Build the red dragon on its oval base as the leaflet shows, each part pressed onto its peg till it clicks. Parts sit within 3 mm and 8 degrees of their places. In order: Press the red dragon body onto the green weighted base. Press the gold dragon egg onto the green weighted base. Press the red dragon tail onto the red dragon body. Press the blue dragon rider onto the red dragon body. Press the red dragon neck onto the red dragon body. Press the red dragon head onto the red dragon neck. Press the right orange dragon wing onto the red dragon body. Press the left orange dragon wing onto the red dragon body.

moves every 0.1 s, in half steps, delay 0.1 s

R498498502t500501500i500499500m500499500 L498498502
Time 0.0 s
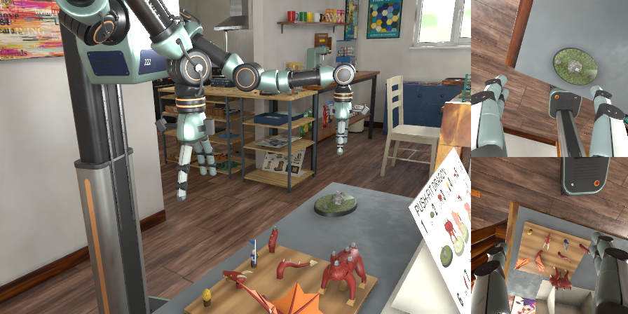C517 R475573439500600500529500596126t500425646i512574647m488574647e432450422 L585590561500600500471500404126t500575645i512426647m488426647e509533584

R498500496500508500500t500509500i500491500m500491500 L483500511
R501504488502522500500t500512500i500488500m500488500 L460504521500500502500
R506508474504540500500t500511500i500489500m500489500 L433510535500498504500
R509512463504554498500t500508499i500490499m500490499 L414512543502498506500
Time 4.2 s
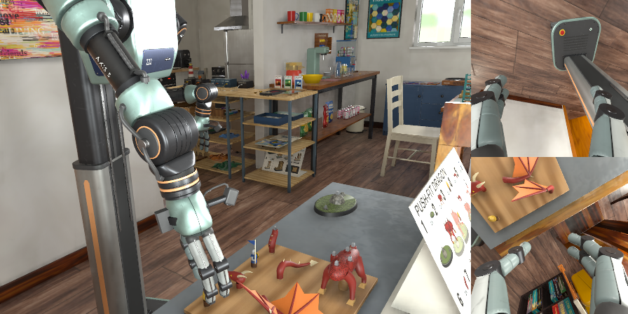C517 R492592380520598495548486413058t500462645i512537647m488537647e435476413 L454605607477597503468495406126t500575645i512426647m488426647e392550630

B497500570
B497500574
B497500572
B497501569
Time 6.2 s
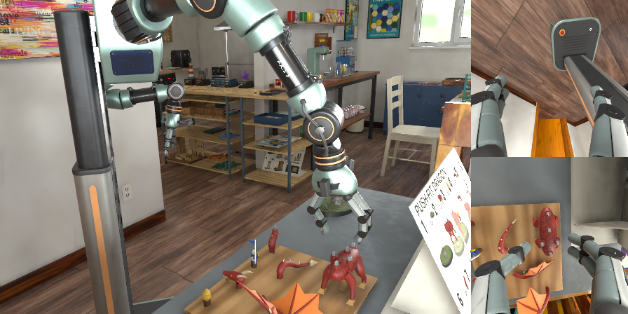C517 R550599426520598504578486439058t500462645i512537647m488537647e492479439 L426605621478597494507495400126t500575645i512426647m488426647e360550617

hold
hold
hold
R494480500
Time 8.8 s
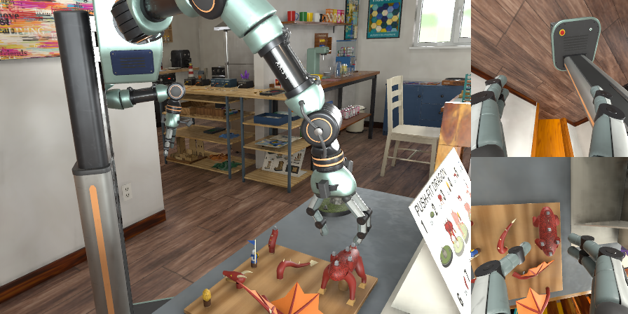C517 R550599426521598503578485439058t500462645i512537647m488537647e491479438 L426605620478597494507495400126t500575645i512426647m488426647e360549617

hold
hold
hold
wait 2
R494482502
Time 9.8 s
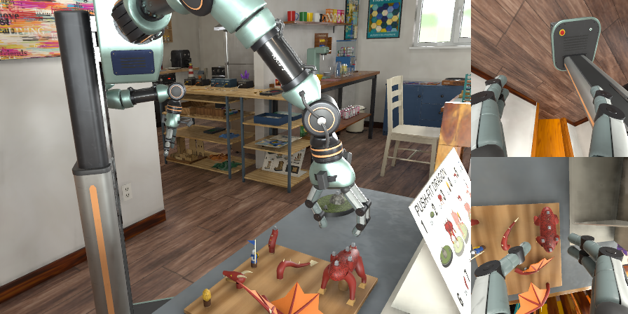C517 R548592426521598503578485439058t500462645i512537647m488537647e480477430 L427605621478597494507495400126t500575645i512426647m488426647e360549617

R492468501
R494480502
R498488502
R498494502
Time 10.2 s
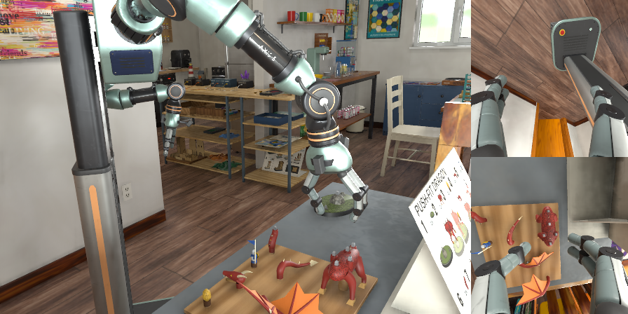C517 R547586426521598503578485439058t500462645i512537647m488537647e473479426 L426605620478597494507495400126t500575645i512426647m488426647e360550617

hold
hold
hold
hold
R504516496
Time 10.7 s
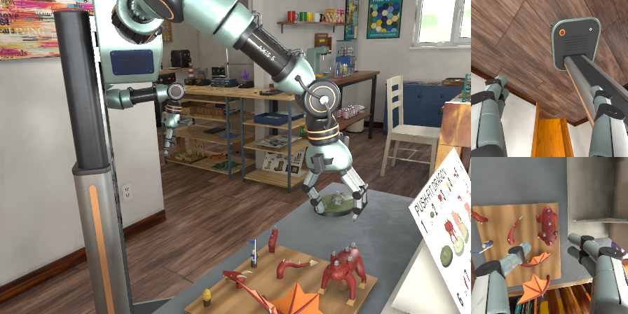C517 R547586426521598503578485439058t500462645i512537647m488537647e472479426 L427605621478597494507495400126t500575645i512426647m488426647e360550617

R509536493
R514550501
R513554511
R509544513498500502500
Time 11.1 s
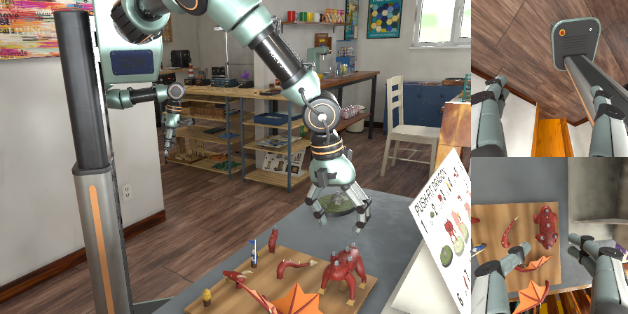C517 R550596425521598503578485439058t500462645i512537647m488537647e488478436 L427605621478597494507495400126t500575645i512426647m488426647e360550617

R502518506
hold
hold
hold
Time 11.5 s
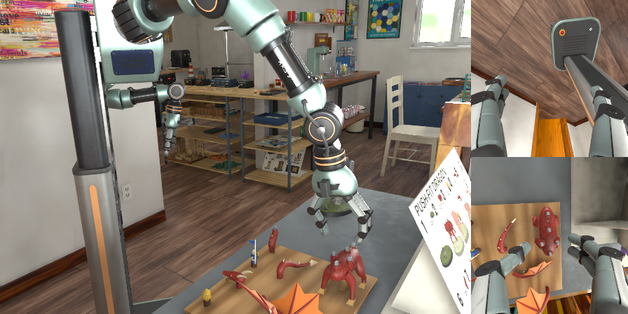C517 R550599426520598502578486439058t500462645i512537647m488537647e492479439 L426605621478597494507495400126t500575645i512426647m488426647e360549617

hold
hold
hold
R498498502
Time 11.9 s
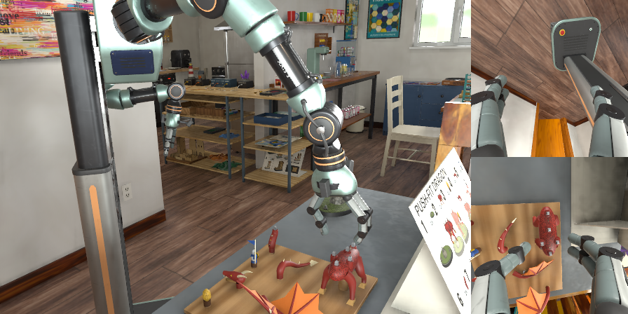C517 R550599426520598502578486439058t500462645i512537647m488537647e492479439 L427605621478597494507495400126t500575645i512426647m488426647e360550617

R496498502
hold
hold
hold
R496480502500500498500
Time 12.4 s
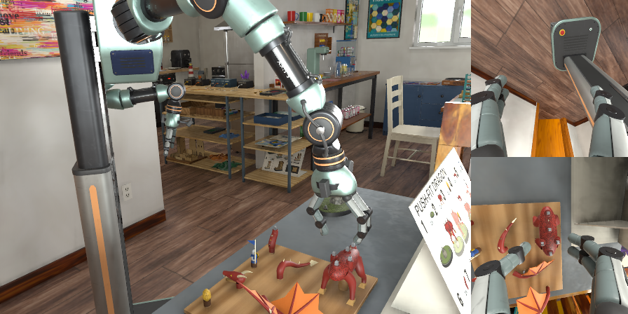C517 R550599426520598502578486439058t500462645i512537647m488537647e492479439 L427605621478597494507495400126t500575645i512426647m488426647e360550617

R492464501
R486452501
R484448499
R488456499
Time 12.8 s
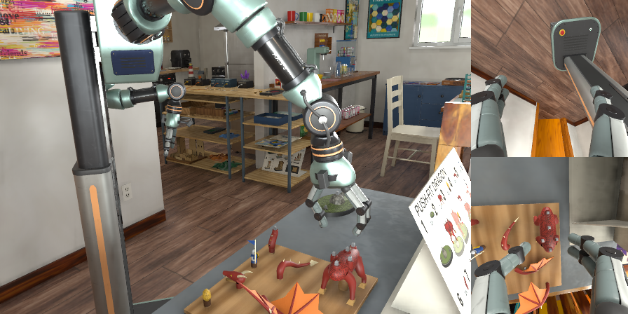C517 R549592426521598503578485439058t500462645i512537647m488537647e480477430 L427605621478597494507495400126t500575645i512426647m488426647e360549617

R492470501
R496480502
R498488502
R498492502
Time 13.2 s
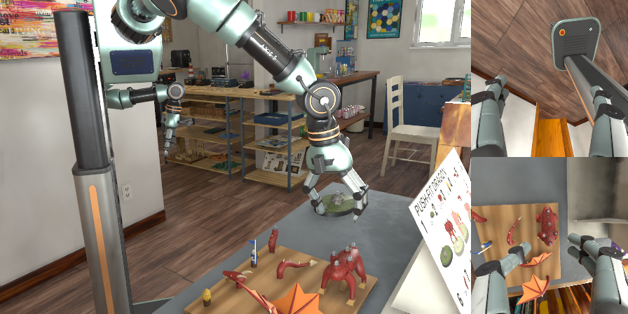C517 R547586426521598503578485439058t500462645i512537647m488537647e473479426 L426605620478597494507495400126t500575645i512426647m488426647e360550617

hold
hold
hold
hold
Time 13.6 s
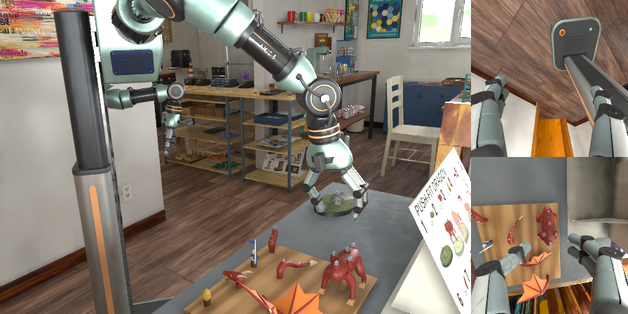C517 R547586426521598503578485439058t500462645i512537647m488537647e473479426 L427605621478597494507495400126t500575645i512426647m488426647e360550617

R504518498
R508538495
R512552501500500500500
R511556509
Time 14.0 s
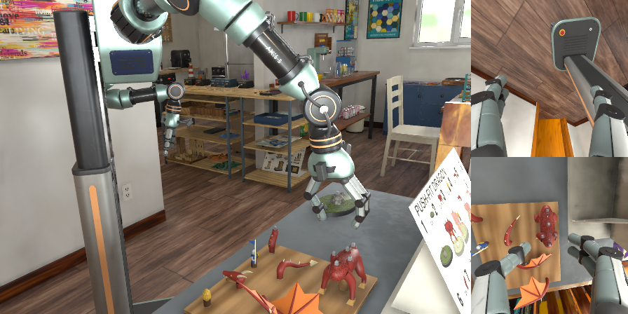C517 R549593425521598503578485439058t500462645i512537647m488537647e484477433 L427605621478597494507495400126t500575645i512426647m488426647e360550617

R507544509
R502518506
hold
hold
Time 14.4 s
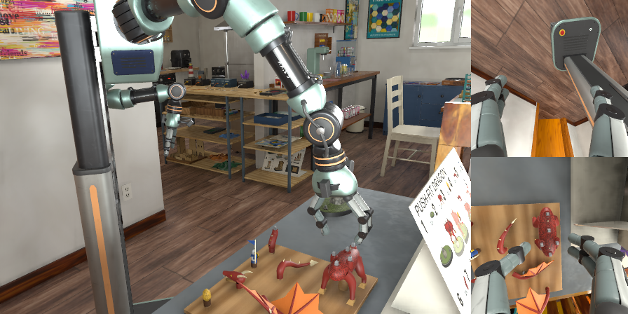C517 R550599426521598503578485439058t500462645i512537647m488537647e491479438 L427605621478597494507495400126t500575645i512426647m488426647e360549617

hold
hold
hold
hold
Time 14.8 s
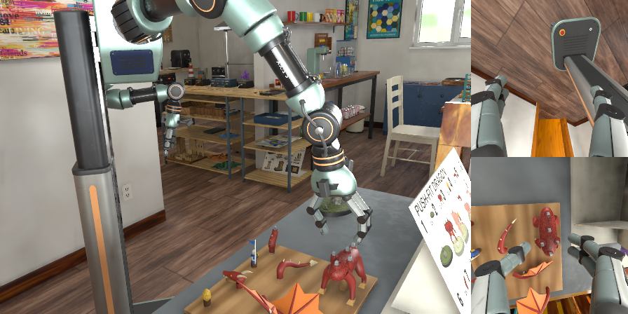C517 R550599426521598503578485439058t500462645i512537647m488537647e491479438 L427605621478597494507495400126t500575645i512426647m488426647e360550617

R496498502
hold
hold
hold
R494482502
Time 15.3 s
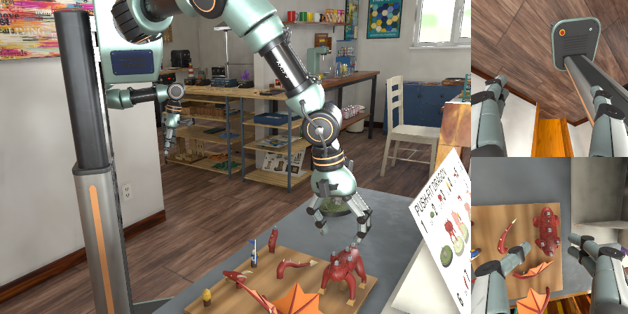C517 R550599426521598503578485439058t500462645i512537647m488537647e491479438 L427605621478597494507495400126t500575645i512426647m488426647e360550617

R490464499
R488450499
R486448501
R488456501
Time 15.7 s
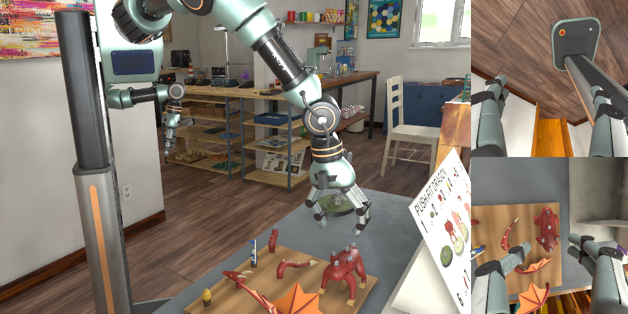C517 R549592426521598503578485439058t500462645i512537647m488537647e480477430 L427605621478597494507495400126t500575645i512426647m488426647e360549617

R492468499
R496480500
R498488502
hold
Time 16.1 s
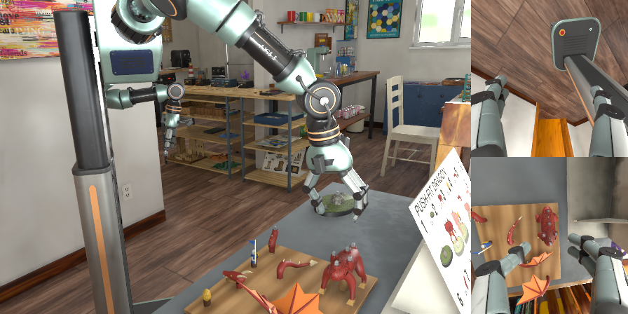C517 R547586426521598503578485439058t500462645i512537647m488537647e473479426 L426605620478597494507495400126t500575645i512426647m488426647e360550617

hold
hold
R498496502
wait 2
R502516498
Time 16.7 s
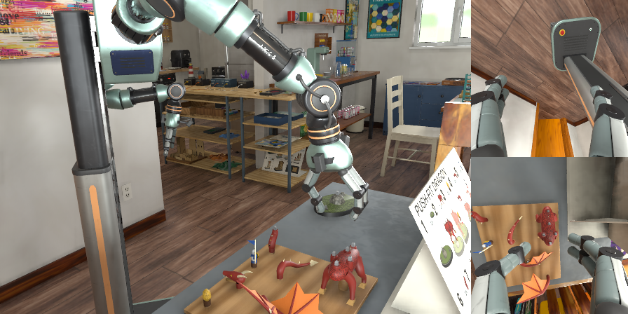C517 R547586426521598503578485439058t500462645i512537647m488537647e473479426 L427605621478597494507495400126t500575645i512426647m488426647e360550617

R508538495
R512552501500500500500
R513556509
R507542511
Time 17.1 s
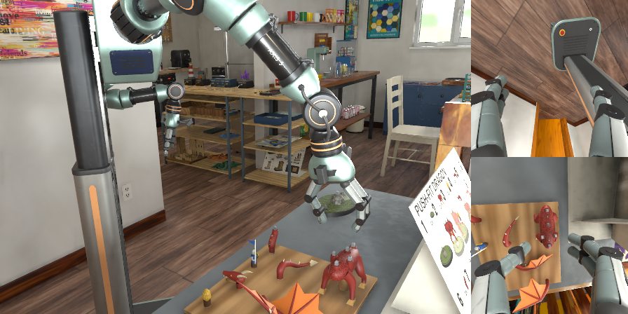C517 R549595425521598503578486439058t500462645i512537647m488537647e488478436 L427605621478597494507495400126t500575645i512426647m488426647e360550617

R502518506
hold
hold
hold
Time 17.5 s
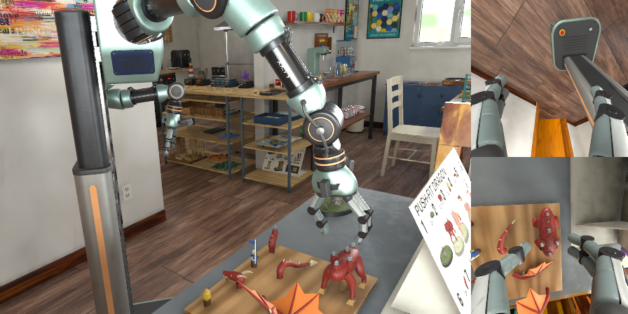C517 R550599426521598503578485439058t500462645i512537647m488537647e491479438 L427605621478597494507495400126t500575645i512426647m488426647e360549617

R498498502
hold
hold
hold
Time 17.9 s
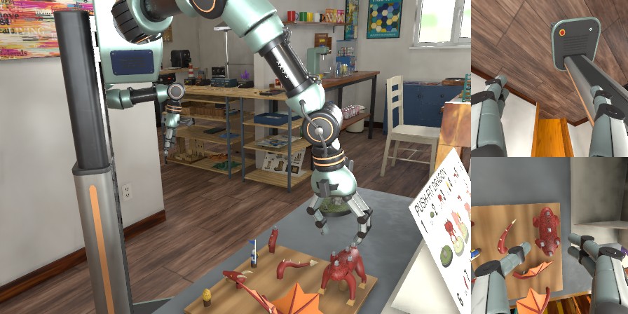C517 R550599426521598503578485439058t500462645i512537647m488537647e491479438 L427605621478597494507495400126t500575645i512426647m488426647e360550617

R496498502
hold
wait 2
R494480502
R490462501
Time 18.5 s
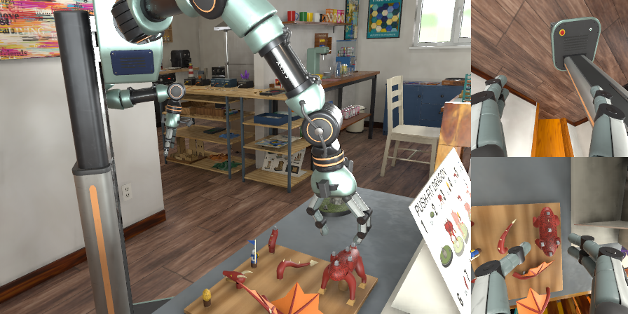C517 R550598426521598503578485439058t500462645i512537647m488537647e490478437 L427605621478597494507495400126t500575645i512426647m488426647e360550617

R486450501
R486448499
R488458499
R492468501
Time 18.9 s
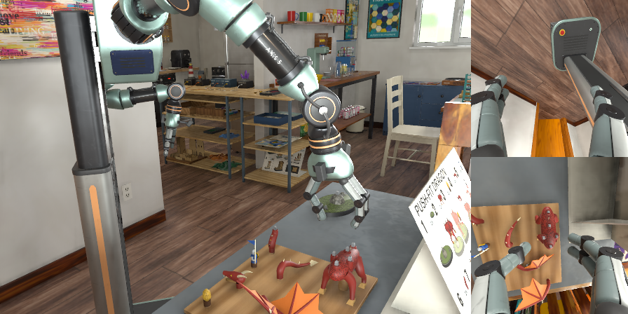C517 R548588426521598503578485439058t500462645i512537647m488537647e477477428 L426605620478597494507495400126t500575645i512426647m488426647e360550617

R496480502
R498488502
hold
hold
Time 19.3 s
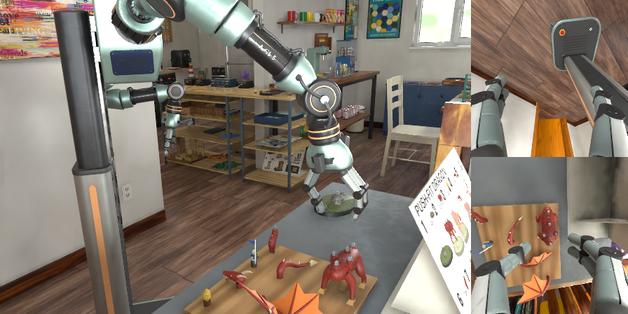C517 R547586426521598503578485439058t500462645i512537647m488537647e473479426 L427605621478597494507495400126t500575645i512426647m488426647e360550617

hold
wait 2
R502516496
R508536495
R512552501
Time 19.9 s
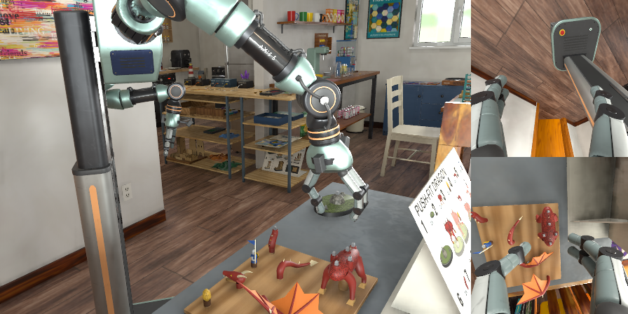C517 R548589425521598503578486439058t500462645i512537647m488537647e480477430 L426605620478597494507495400126t500575645i512426647m488426647e360550617

R513556509
R509544511
R502520506500500500500
hold
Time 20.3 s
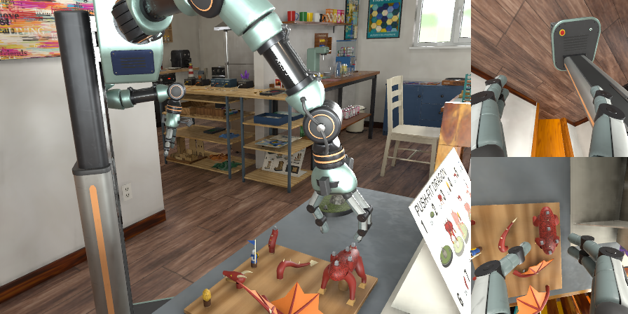C517 R551599426520598503578486439058t500462645i512537647m488537647e492479439 L427605621478597494507495400126t500575645i512426647m488426647e360550617

hold
hold
hold
hold
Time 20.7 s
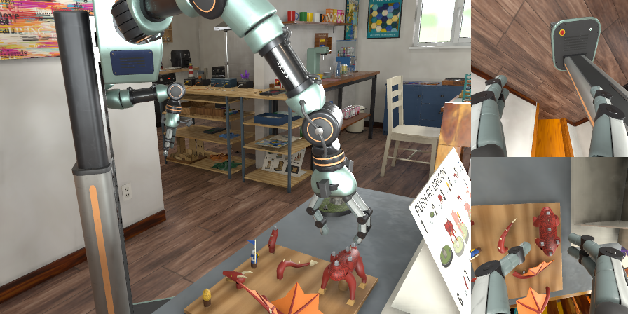C517 R550599426521598503578486439058t500462645i512537647m488537647e492479439 L426605620478597494507495400126t500575645i512426647m488426647e360550617

hold
hold
hold
hold
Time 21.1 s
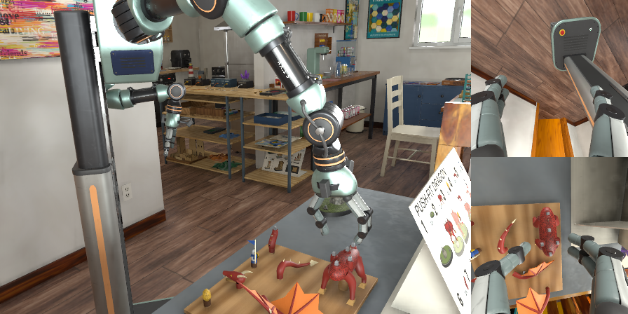C517 R550599426520598503578486439058t500462645i512537647m488537647e492479439 L427605621478597494507495400126t500575645i512426647m488426647e360550617

R494482502
R490464501
R486452501
R486448499
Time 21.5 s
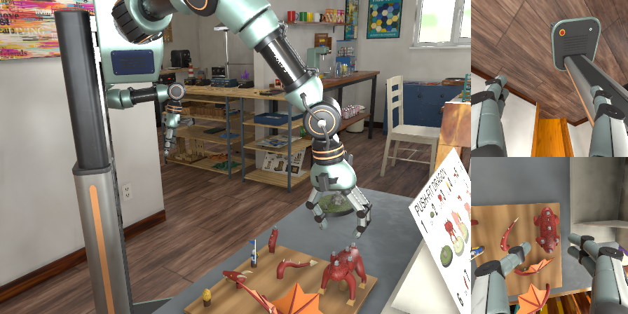C517 R549593426521598503578486439058t500462645i512537647m488537647e484477433 L427605621478597494507495400126t500575645i512426647m488426647e360550617

R488454499
R492468499
R496480502
R498488502
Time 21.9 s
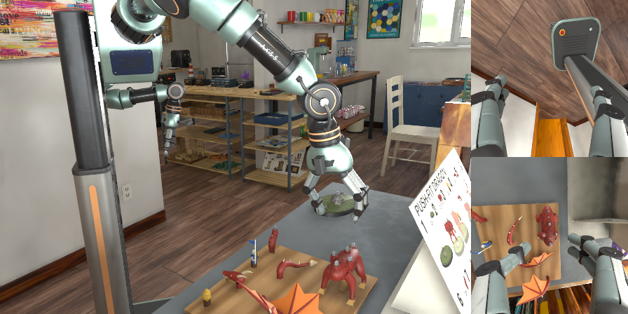C517 R547586425521598503578486439058t500462645i512537647m488537647e474478427 L426605620478597494507495400126t500575645i512426647m488426647e360550617

hold
hold
hold
hold
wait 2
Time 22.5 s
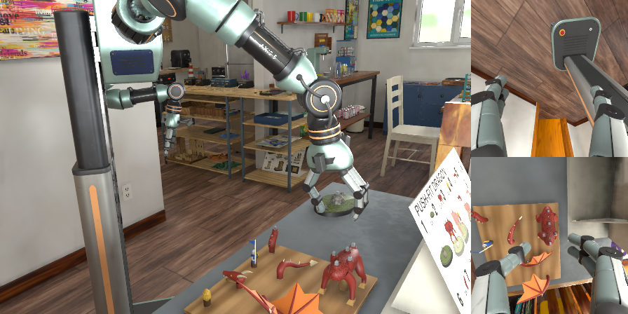C517 R547586425520598503578486439058t500462645i512537647m488537647e473479426 L427605621478597494507495400126t500575645i512426647m488426647e360550617

R496496498
R497494490498500498500
R495492482
R494494477498500496500
R492498473
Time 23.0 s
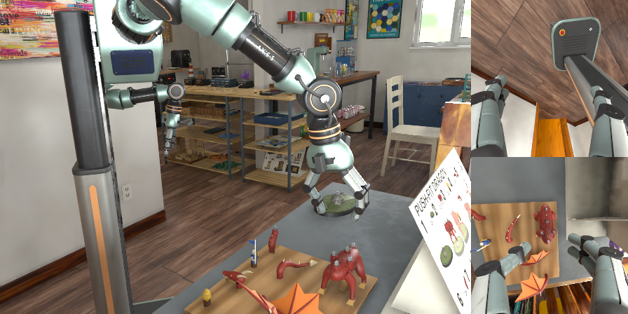C517 R547585422521598502578484439058t500462645i512537647m488537647e468483423 L427605621478597494507495400126t500575645i512426647m488426647e360550617

R492502471498502496500e463548485
R492508471e461560487
R492516479498502498500e464572493
R495522488e470578500
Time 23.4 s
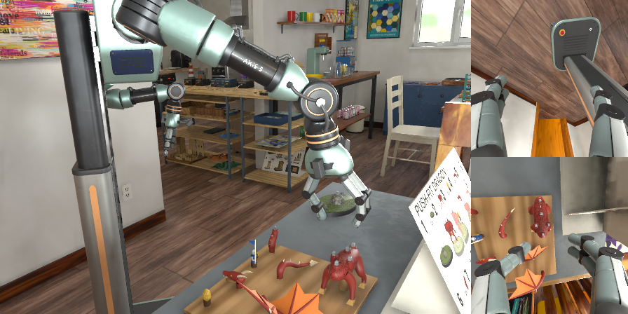C517 R546587416524597502577482439058t500462645i512537647m488537647e460496421 L426605620478597494507495400126t500575645i512426647m488426647e360550617

R498526498
R501532508
R505534518500500502500
R510534527
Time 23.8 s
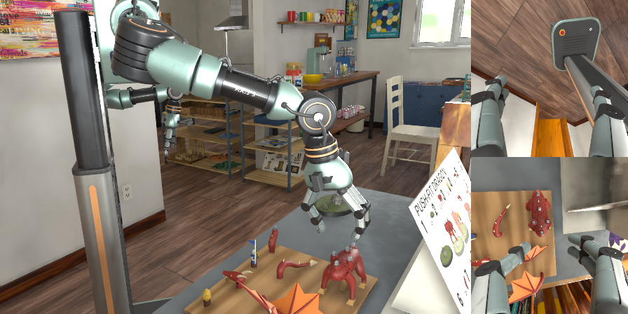C517 R546593416524597501577482438058t500462645i512537647m488537647e457513424 L426605621478597494507495400126t500575645i512426647m488426647e360550617

R513530533502500502500
R513524535502498504500
R511518533
R510512529
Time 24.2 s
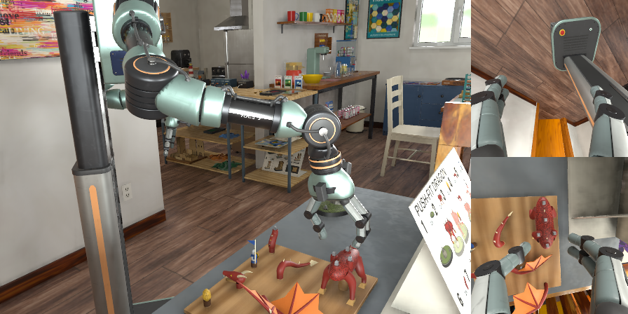C517 R549600423521598503578485439058t500462645i512537647m488537647e460526431 L427605621478597494507495400126t500575645i512426647m488426647e360550617

R506506521500500500500
R503502510
hold
R498498502
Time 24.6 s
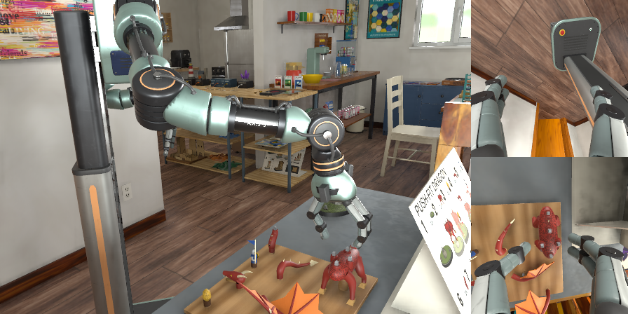C517 R550602426521598503578485439058t500462645i512537647m488537647e461529433 L427605621478597494507495400126t500575645i512426647m488426647e360550617

hold
hold
R502516502
R504534504
R506546504
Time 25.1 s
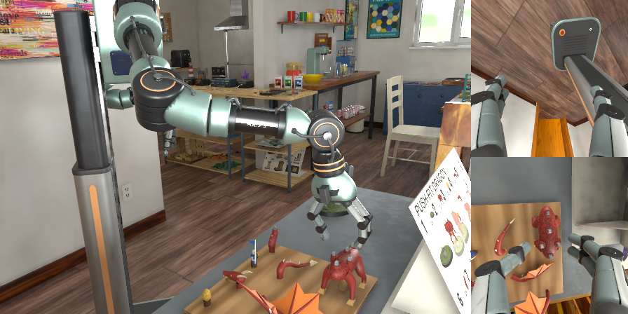C517 R551604426521598503578485439058t500462645i512537647m488537647e462532435 L426605621478597494507495400126t500575645i512426647m488426647e360550617

R508550503498498500500
R508544503
R506532504
R502520502
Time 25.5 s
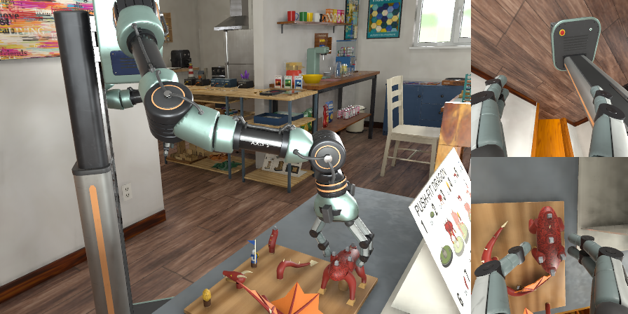C517 R553615427521598503578485440058t500462645i512537647m488537647e465538442 L427605621478597494507495400126t500575645i512426647m488426647e360550617

R500510502
hold
hold
hold
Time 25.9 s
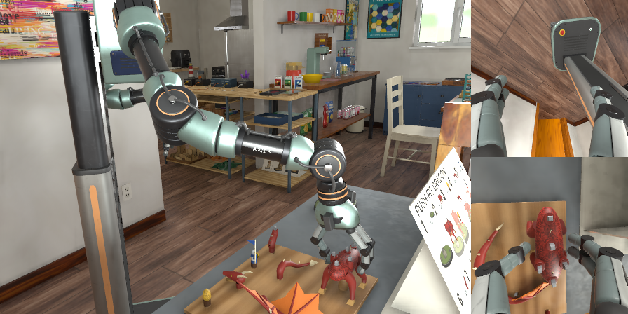C517 R553617427521598503578485440058t500462645i512537647m488537647e466539443 L427605621478597494507495400126t500575645i512426647m488426647e360550617

Rt500505500i500495500m500495500
hold
Rt500505500i500495500m500495500
Rt500505500i500495500m500495500
Rt500505500i500495500m500495500
